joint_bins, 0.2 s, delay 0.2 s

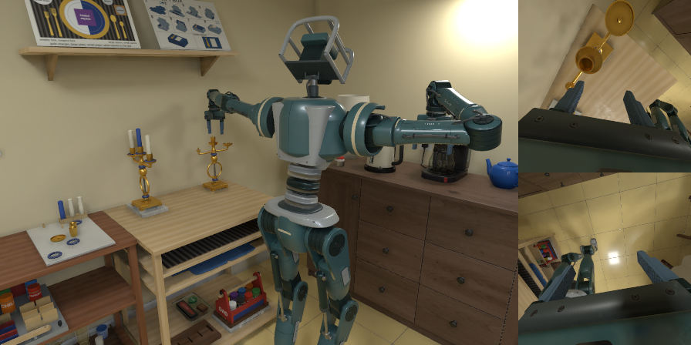R joints 114 84 -88 129 -71 108 -131, 300 -334 410, 0 0 -100, 0 -100 0, 110. L joints -5 98 -4 25 -78 94 -43, 186 814 353, 0 -1 -100, 36 -93 1, 71. Torso joints 481. Base. Camera -1006 -798 696, 66 70 -28, 72 -69 -2

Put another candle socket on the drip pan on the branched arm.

128 128 128 128 128 128 127 255 134 128 124 130 126 128 129 164 128 107 102 137
